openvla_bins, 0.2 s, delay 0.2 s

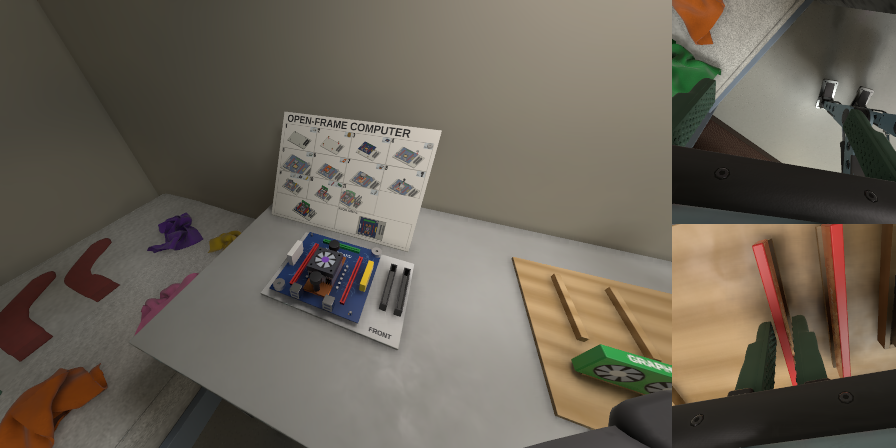R 725 188 394, 0 75 66, 94 23 -26, 16. L -491 221 266, 0 76 65, 99 -11 13, 110. Base. Camera 444, 0 -75 -66

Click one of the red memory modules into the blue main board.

128 128 128 128 128 128 0 128 128 128 128 128 128 255 128 128 128
